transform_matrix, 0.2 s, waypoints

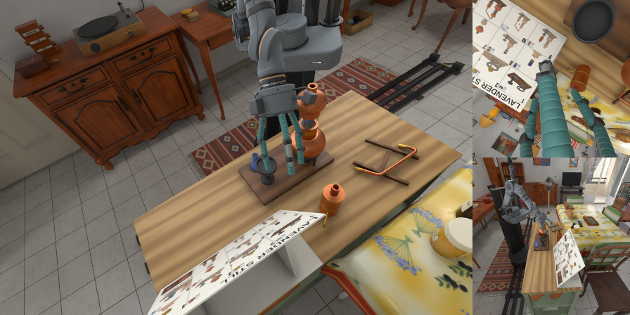R 638 6 206, 64 17 -75, -71 -23 -67, 89. Base. Camera 989 10 722, -57 -22 -79, -15 98 -16
matrix: 0.283 -0.712 0.643 0.638 -0.959 -0.226 0.173 0.006 0.022 -0.665 -0.746 0.206; gripper: 0.089
base: 0.000 0.000 0.000

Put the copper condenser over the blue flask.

matrix: 0.407 -0.715 0.568 0.652 -0.913 -0.334 0.234 0.047 0.022 -0.614 -0.789 0.199
